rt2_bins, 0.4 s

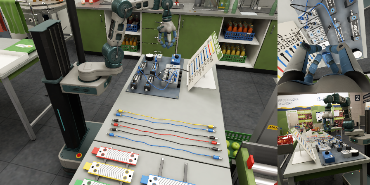R 553 219 1076, 10 -4 -99, -28 96 -7, 23, tips 0 -21 157, 21 0 157, 0 21 157, -21 0 157. Base. Camera 572 -1043 1584, -14 80 -59, 99 17 -1

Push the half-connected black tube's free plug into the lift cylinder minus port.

0 120 113 133 131 133 25 216 128 128 128 128 128 128 128 128 128 128 128 128 128 128 128
